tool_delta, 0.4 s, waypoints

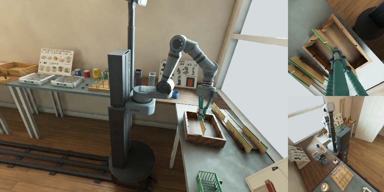R 376 483 681, -6 95 -30, -98 0 19, 8. Base. Camera 580, 3 46 89, 100 -6 0

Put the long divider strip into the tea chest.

R491500525500500500492 B500500500
